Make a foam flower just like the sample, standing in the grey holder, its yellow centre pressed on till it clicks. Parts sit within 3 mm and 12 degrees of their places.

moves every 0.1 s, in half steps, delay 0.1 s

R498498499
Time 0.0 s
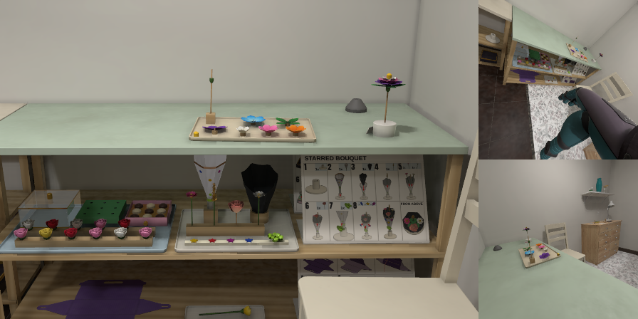C518 R308547468500600500562500578096t515488623i521606624m504606625r487607622l472604602e205496444

B501499500
B503498500
B507496500
B511494500
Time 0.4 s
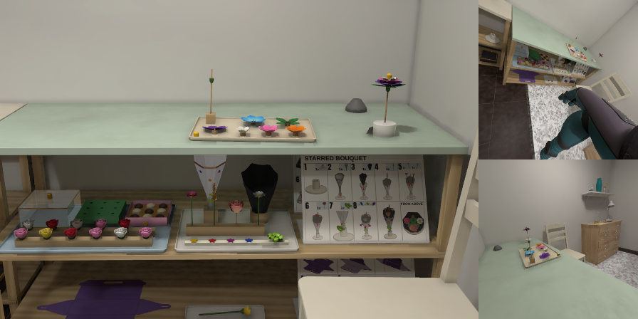C518 R308547469500600500562500578096t515488623i521606624m504606625r487607622l472604602e206496444

B515492500
B518490500
B522488500
B526487500
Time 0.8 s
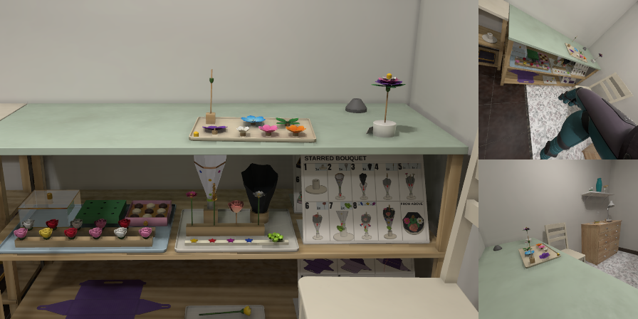C518 R315547472500600500562500578096t515488623i521606624m504606625r487607622l472604602e212496447

B529485500
B532483500
B535481500
B538479500
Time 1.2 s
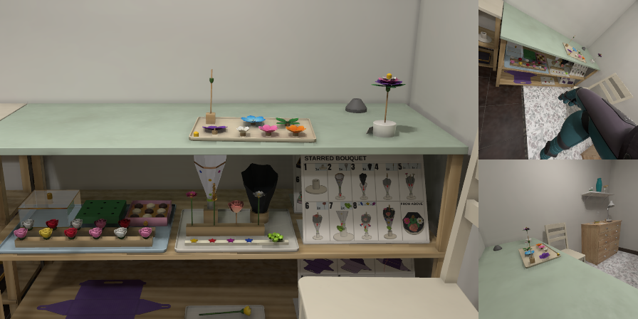C518 R328547477500600500562500578096t515488623i521606624m504606625r487607622l472604602e224496452

B541477500
B544476499
B547475499
R500500500 B550473500
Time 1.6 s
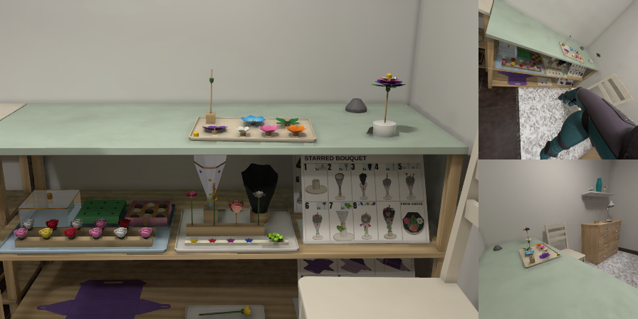C518 R347547485500600500562500578096t515488623i521606624m504606625r487607622l472604602e242496459

B553472500
B555470500
B557469500
B559468500
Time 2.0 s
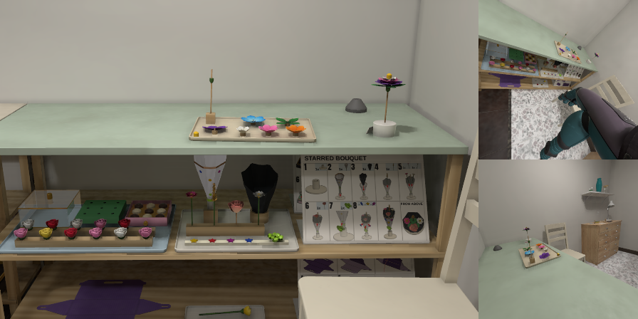C518 R370547495500600500562500578096t515488623i521606624m504606625r487607622l472604602e264496469

B561467499
B563466500
B564465500
B566465500
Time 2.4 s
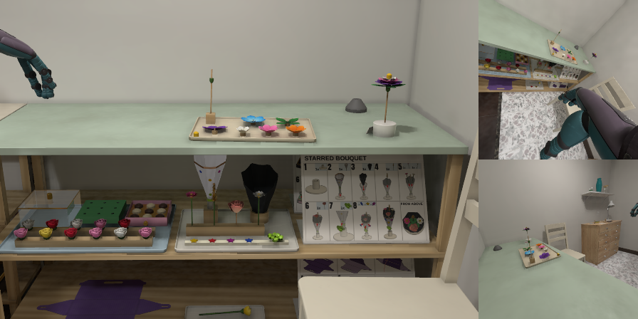C518 R393547504500600500563500578096t515488623i521606624m504606625r487607622l472604602e291496480

B567464499
B568463500
B568463500
B569463500
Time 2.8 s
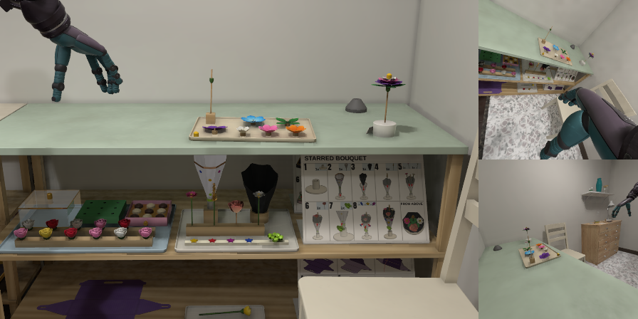C518 R426547518500600500563500578096t515488623i521606624m504606625r487607622l472604602e320496493

B570462499
B570462500
B570462500
B570462500
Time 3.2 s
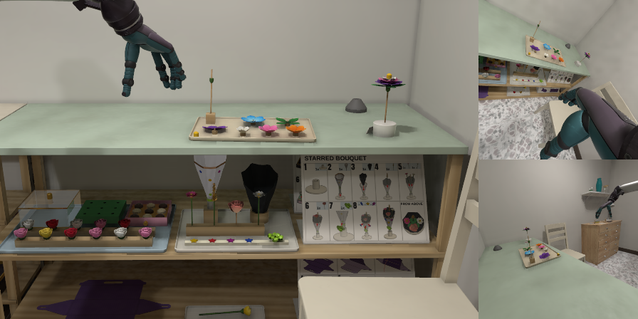C518 R457547531500600500563500578096t515488623i521606624m504606625r487607622l472604602e351496505

B569462499
B569463500
B568464500
B567464500
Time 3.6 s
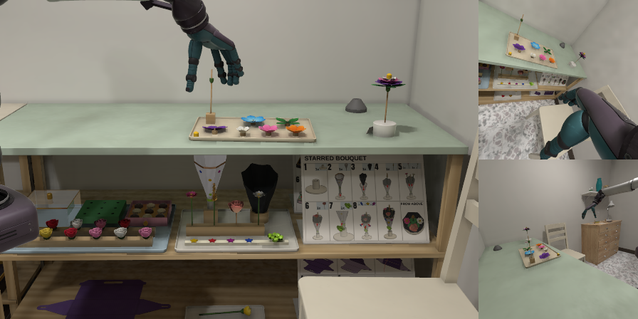C518 R487547544500600500563500578096t515488623i521606624m504606625r487607622l472604602e381496518

B566464499
B565465499
B563466500
B561467500
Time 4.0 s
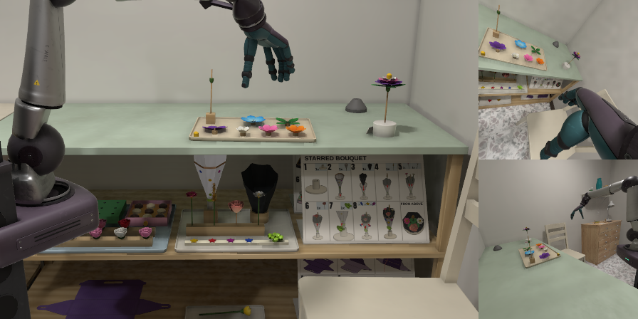C518 R516547556500600500563500578096t515488623i521606624m504606625r487607622l472604602e410496531

B559467500
B558469500
B556470500
B553471500
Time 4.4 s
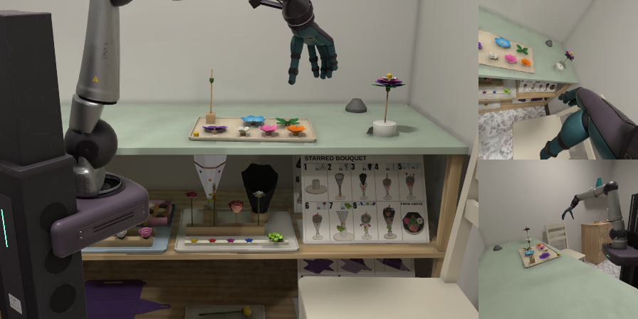C518 R542547566500600500563500578096t515488623i521606624m504606625r487607622l472604602e436496541

B550473500
B548474500
B546476499
B543477499
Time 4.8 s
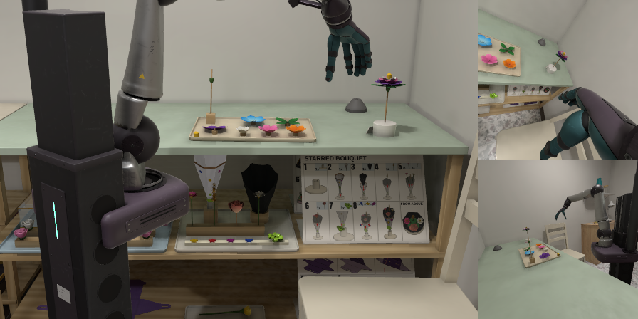C518 R564547576500600500563500578096t515488623i521606624m504606625r487607622l472604602e459496551

B539479500
B536480500
B533482500
B530484500
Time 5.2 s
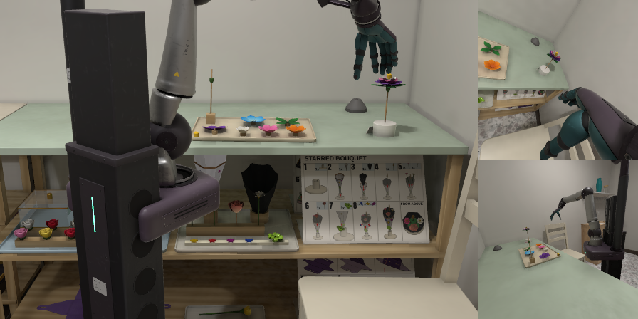C518 R581547582500600500563500578096t515488623i521606624m504606625r487607622l472604602e476496558

B526486500
B522488500
B519489500
B516491500
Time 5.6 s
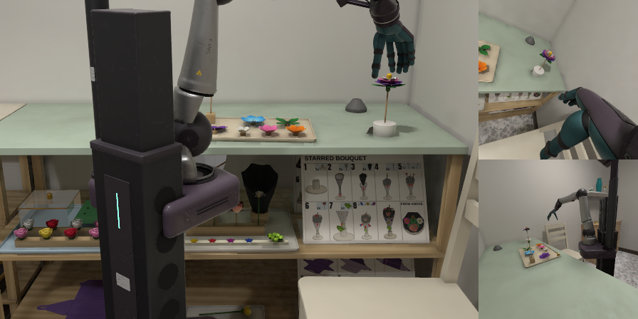C518 R591547587500600500563500578096t515488623i521606624m504606625r487607622l472604602e488496563

B512493500
B508496500
B504498500
hold
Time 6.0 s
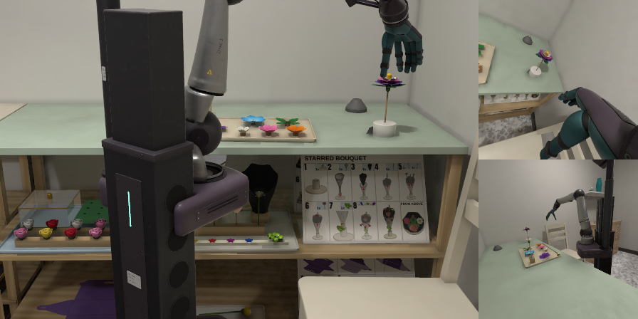C518 R597547589500600500563500578096t515488623i521606624m504606625r487607622l472604602e494496565

hold
hold
B507502500
B518506500
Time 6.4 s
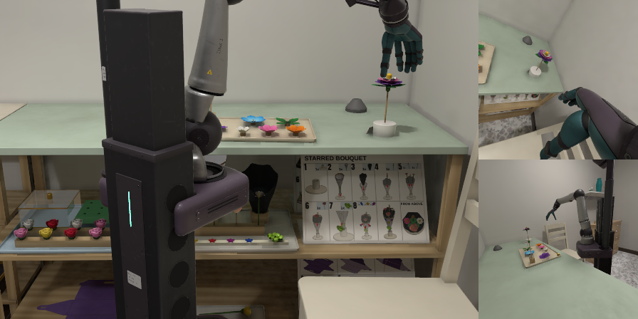C518 R597547589500600500563500578096t515488623i521606624m504606625r487607622l472604602e494496566

B525508500
B521507500
hold
hold
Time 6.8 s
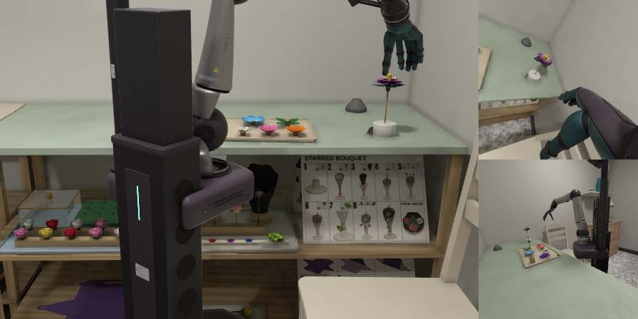C518 R600547598500600500563500578096t515488623i521606624m504606625r487607622l472604602e497496573

hold
hold
hold
hold
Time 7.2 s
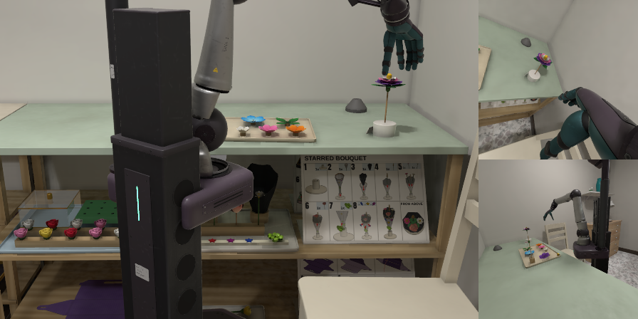C518 R600547597500600500563500578096t515488623i521606624m504606625r487607622l472604602e497496574

hold
R489500509
R477500524
R457502549503500499500
R441502571
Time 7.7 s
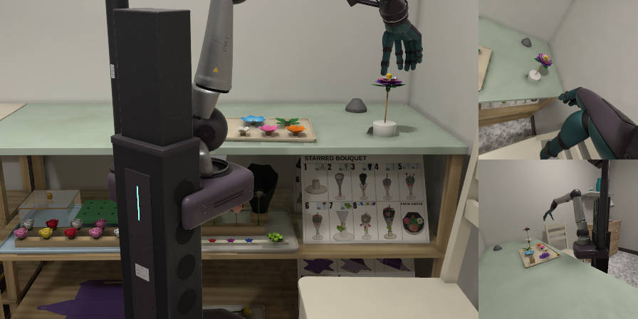C518 R598547599500600500563500578096t515488623i521606624m504606625r487607622l472604602e496495574

R429506590503498497500
R425508602503498497500
R425510608503498497500
R428512613506500496500
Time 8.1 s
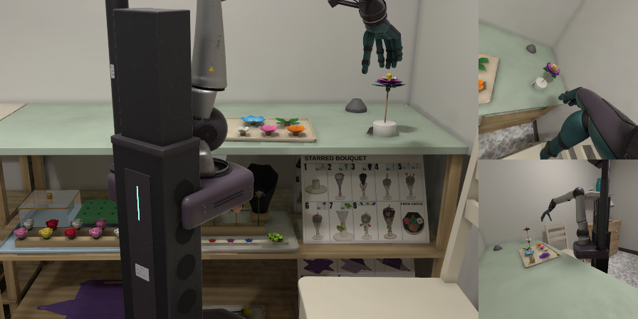C518 R588548612501600502562498578096t515488623i521606624m504606625r487607622l472604602e487494573

R431514616506500496500
R437516618506498496500
R442518620506498496500
R448522622506498496500
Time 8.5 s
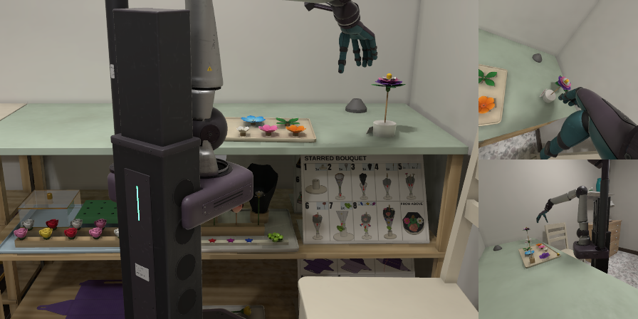C518 R577551632503600504562495578096t515488623i521606624m504606625r487607622l472604602e480494572

R456524624508498496500
R462526624508498496500
R472530625508498496500
R480532628506498494500
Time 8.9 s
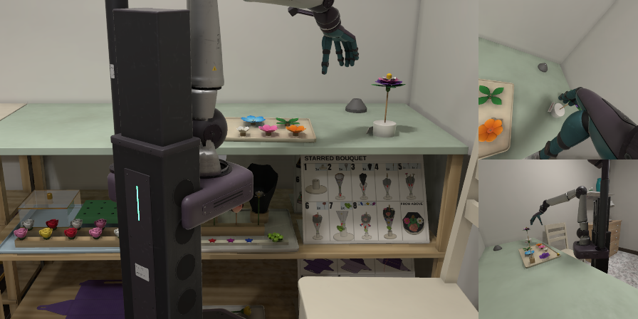C518 R570555652506600507561491579096t515488623i521606624m504606625r487607622l472604602e482494573

R490536629506498494500
R497538627508498494500
R508540625508498494500
R517542623
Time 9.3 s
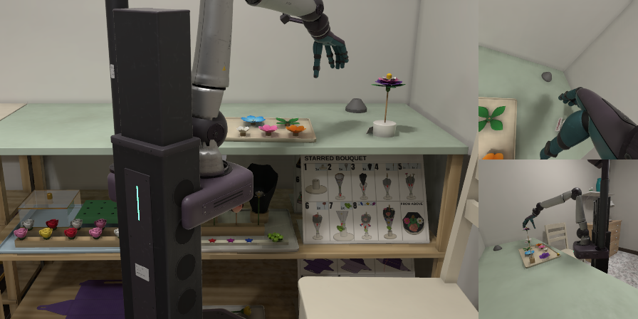C518 R567560674508599511560487579096t515488623i521606624m504606625r487607622l472604602e491495581

R528544621506500496500
R538546617506500496500
R545548613508498494500
R555550608508498494500
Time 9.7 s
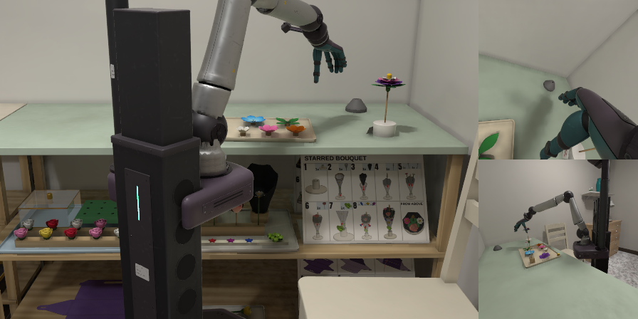C518 R572568695510599514559483579096t515488623i521606624m504606625r487607622l472604602e502500595

R563550604
R571550599506500496500
R575548592506500496500
R577546582
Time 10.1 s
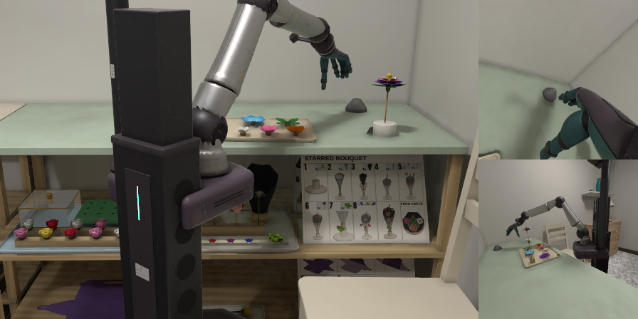C518 R581576713512598517558479579096t515488623i521606624m504606625r487607622l472604602e513510610

R570540569
R560532555503500497500
R545522538
R532514525
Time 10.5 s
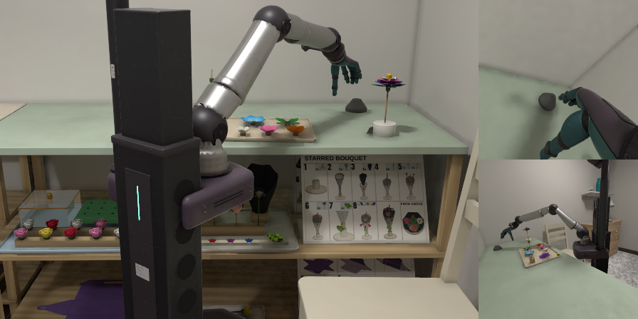C518 R593583726514597518558477578096t515488623i521606624m504606625r487607622l472604602e522524622

hold
hold
R503500499
hold
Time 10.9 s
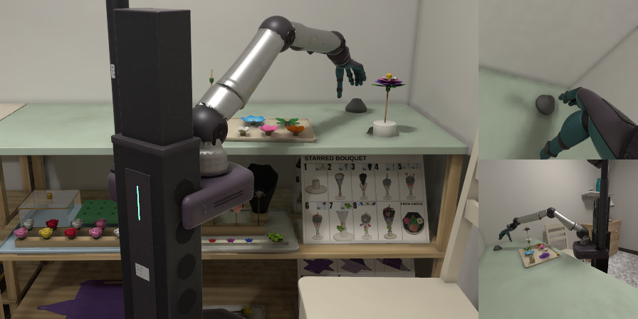C518 R597586729514597519558476578096t515488623i521606624m504606625r487607622l472604602e525529625

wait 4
R499496496
hold
hold
hold
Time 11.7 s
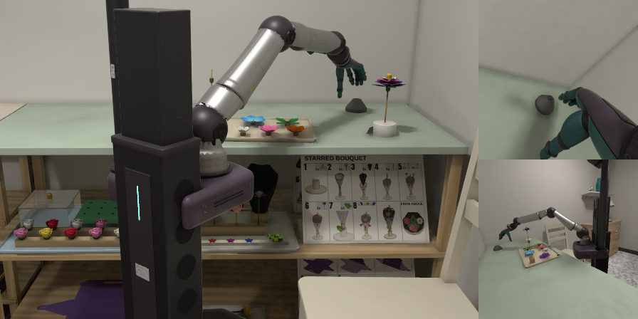C518 R597585729515597519558476578096t515488623i521606624m504606625r487607622l472604602e525529625

R499498497
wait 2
Rt520498499i500498501m500505500r500499500
hold
Rt520499498m500504499
Rt520500496
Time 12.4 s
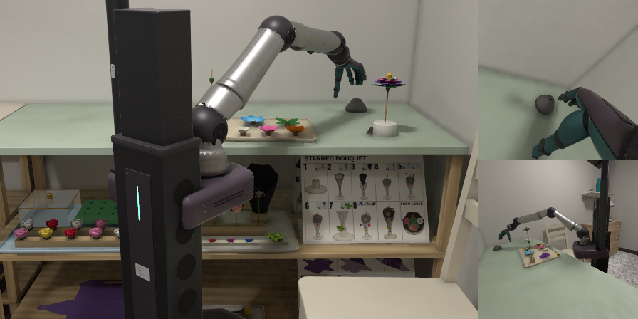C518 R597585729515597519558476578096t532486622i521604625m504611625r487606622l472604602e525529624

Rt517500496
Rt514500497
Rt512500496
Rt513501495
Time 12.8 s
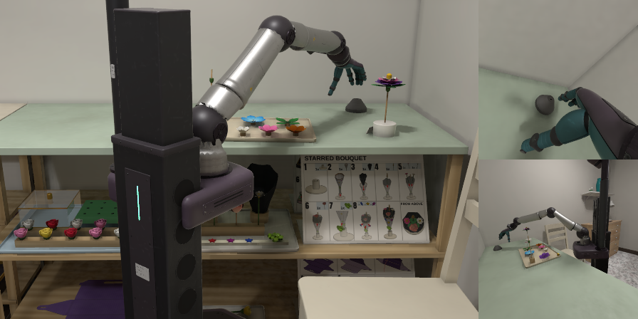C518 R597585729515597519558476578096t552486618i521604625m504611624r487606622l472604602e525529624

Rt516502494
Rt513502494
Rt512502494
Rt513503492
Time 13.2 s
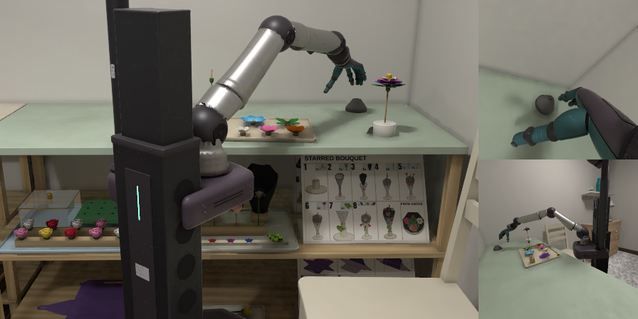C518 R597585729515597519558476578096t569488611i521604625m504611624r487606622l472604602e525529624

hold
Rt509502494
Rt504514499
Rt504523500
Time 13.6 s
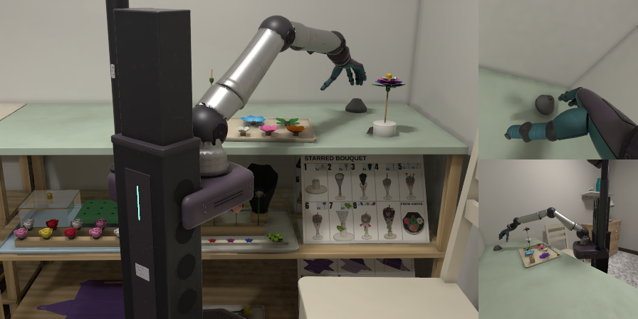C518 R597585729515597519558476578096t582491603i521604625m504611624r487606622l472604602e525529624

Rt500536502
Rt494541502
Rt489543498
Rt487539494
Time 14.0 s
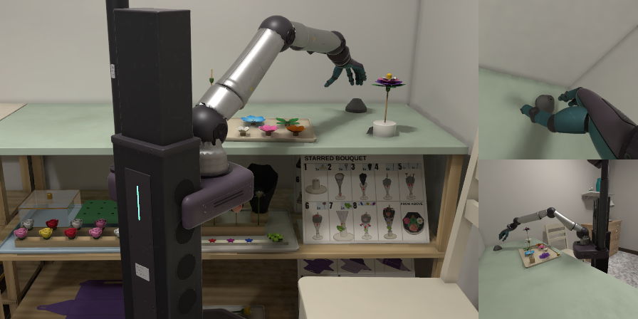C518 R597585729515597519558476578068t583525605i521604625m504611624r487606622l472604602e525529624

Rt488527493
Rt490517494
Rt494508496
Rt501505494
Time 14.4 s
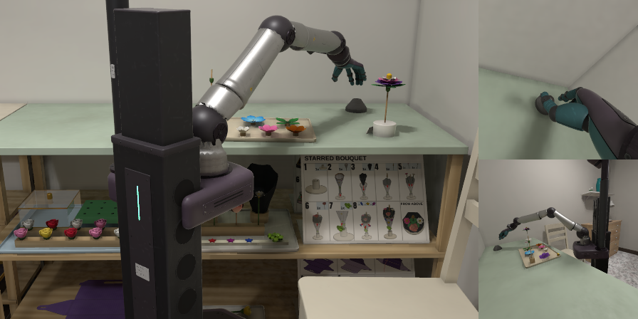C518 R597585729515597519558476578026t567566598i521604625m504611624r487606622l471604602e525529624

Rt506504492
Rt507503492
hold
hold
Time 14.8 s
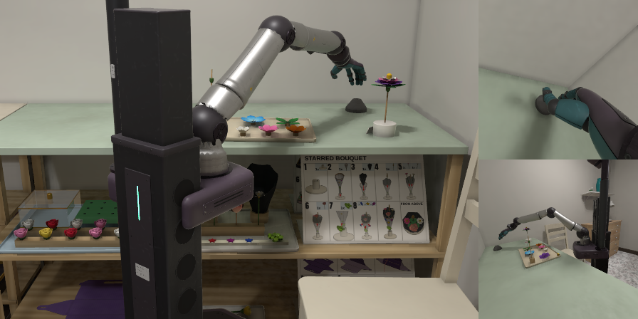C518 R597585729515597519558476578021t572571590i521604625m504611624r487606622l471603603e525529624

R505504510503500499500
R510512526505500497500
R517524545510500495500
R522532555514500490500
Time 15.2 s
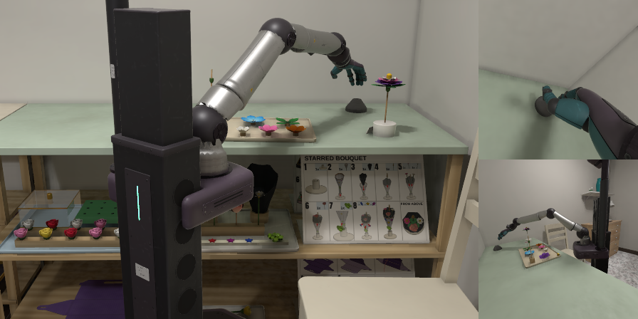C518 R598586732515597520557474578021t573571589i521604625m504611624r487606622l471603603e526531626

R526540561516500488500
R526544561519500487500
R526550557519500487500
R522552549516500488500
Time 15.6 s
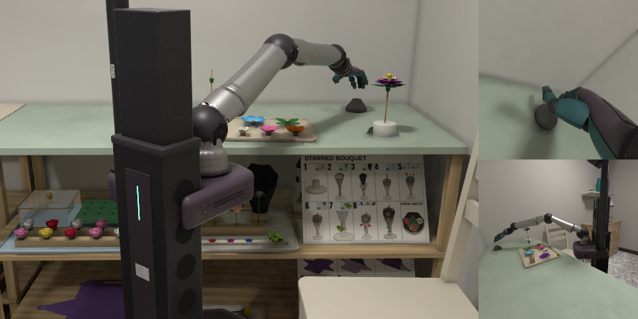C518 R603593742521593529555464575021t573571589i521604625m504611624r487606622l471603603e528542632

R517550537514500490500
R515546526511500493500
R512540516
R507534511
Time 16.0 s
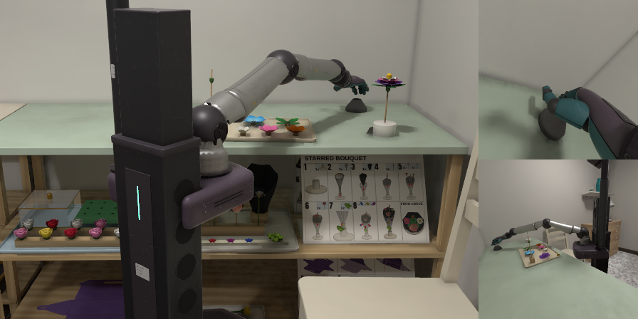C518 R606601749526590535553456572021t573571589i521604625m504611624r487606622l471603603e530553637

R504532506
R503532503
R504528501
R502522501
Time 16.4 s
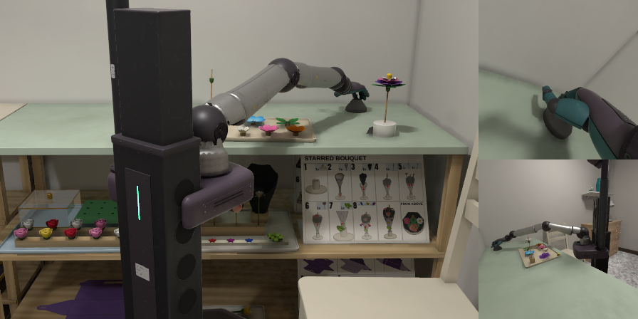C518 R607607751526590536553455572021t573571589i521604625m504611624r487606622l471603603e531559638

hold
hold
R499500497
hold
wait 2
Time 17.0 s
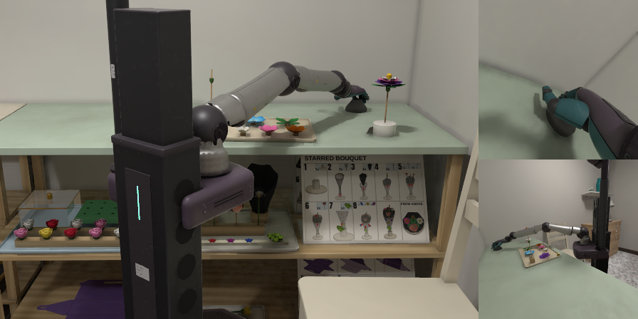C518 R607610751526589536553455572021t573571589i521604625m504611624r487606622l471603603e531562639

hold
R497498495
R496498494
R494498494
R494500494
R494502492
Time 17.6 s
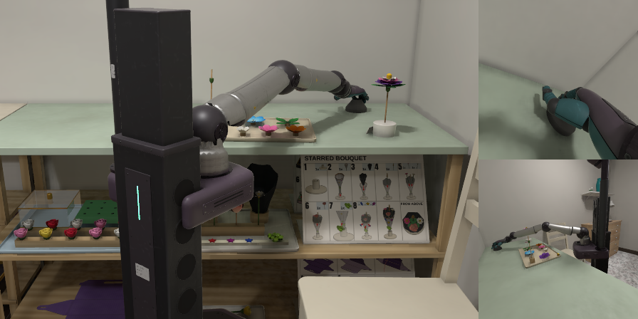C518 R607610751526589536553455572021t573571589i521604625m504611624r487606622l471603603e531560639

R494500492
R495498490
R493498489
R494498487i499498500
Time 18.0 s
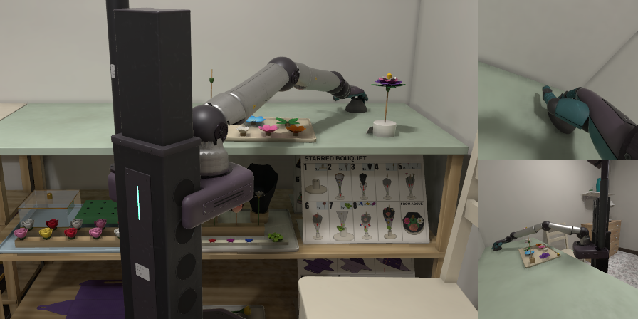C518 R606610750526589536553455572021t573571589i521604625m504611624r487606622l471603603e530558638

R492498487i499497501r500498500
R492498485i498495501r501496501
R490500484i498492502m500499501r501493502
R489502482r502490502
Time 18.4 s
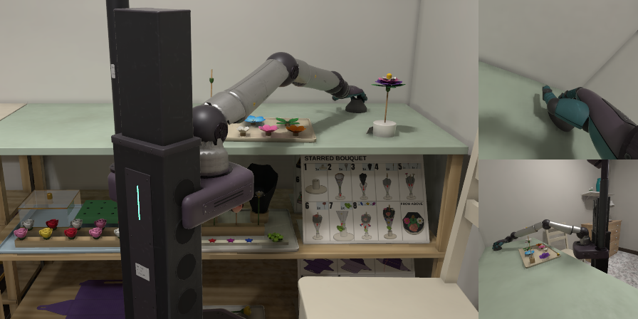C518 R605609749527589536553455572023t573571589i521605624m504613624r487609621l471603603e530554637

R489502482m500496502r502487503
R503500499500500500500i498492502m500495502r502485503
R505502504r503483503
Ri497492502m501496500r503483503
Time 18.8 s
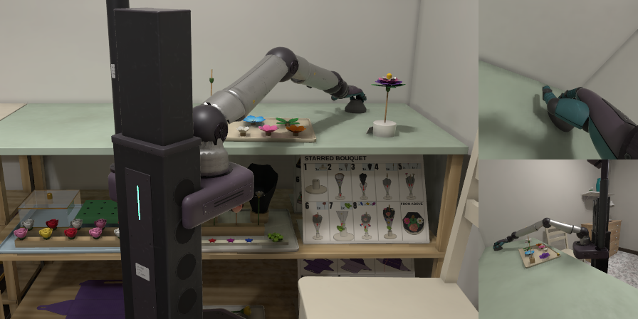C518 R604609747527589537553455572021t573571589i521603625m504611626r487606621l471603603e529551637

Ri498492502m500501499r502488502
Ri499492502m500503498r502494501
Rr501499500
R499510497499502504500i501496501m500502499r500505499
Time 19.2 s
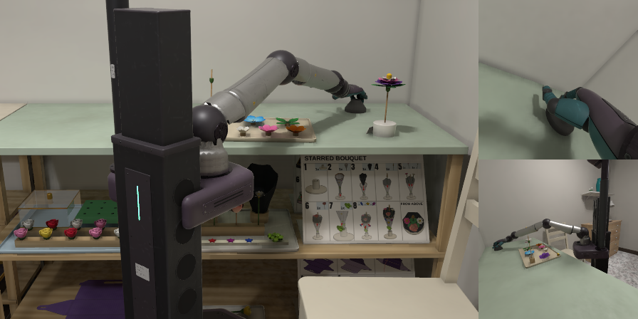C518 R605608748527589537552454572017t573571589i520598626m504609625r488600623l471603603e530553637

R503512503502502507500i501500500m500501500r500509498
R510512509505500510500i502502499r499512497
R517510514510500514500i501504499r499506498
R519510512512500514500i500503499r499498500
